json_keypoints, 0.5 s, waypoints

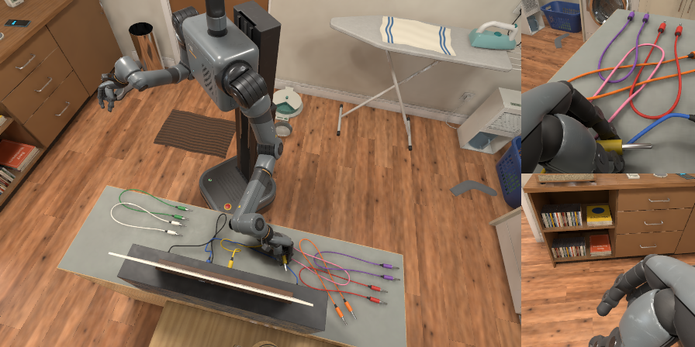R 483 -255 169, 46 30 -83, 32 -93 -16, 11, tips 17 27 124, 25 65 125, 6 44 75, -13 40 67. L 191 673 15, 22 53 -82, 97 -16 16, 0, tips 17 -36 125, 24 -57 126, 6 -44 75, -13 -40 67. Base. Camera 456 823 1076, -32 -41 -85, -83 56 5
{"right": {"points": [427.7, -291.1, 268.9, 478.4, -240.3, 171.5, 488.6, -269.5, 166.6], "thumb": [17.1, 26.8, 123.7], "index": [25.2, 65.4, 124.8], "middle": [5.6, 43.9, 74.6], "ring": [-13.1, 40.2, 66.7]}, "left": {"points": [164.7, 608.9, 112.7, 200.8, 671.3, 16.2, 181.3, 674.4, 13.0], "thumb": [17.2, -36.1, 125.0], "index": [24.4, -57.3, 125.6], "middle": [5.6, -43.7, 74.7], "ring": [-13.1, -40.4, 67.1]}, "base": [0.0, 0.0, 0.000]}

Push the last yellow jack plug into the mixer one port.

{"right": {"points": [427.9, -290.3, 269.2, 478.6, -239.7, 171.6, 488.7, -268.8, 166.8], "thumb": [17.0, 26.5, 123.8], "index": [25.4, 65.3, 124.8], "middle": [5.6, 43.8, 74.1], "ring": [-13.2, 40.0, 66.6]}, "left": {"points": [164.4, 609.7, 110.4, 200.0, 671.8, 13.6, 180.5, 674.9, 10.4], "thumb": [18.2, -51.2, 119.9], "index": [23.3, -43.5, 120.6], "middle": [5.6, -43.8, 69.1], "ring": [-13.2, -40.5, 61.4]}}
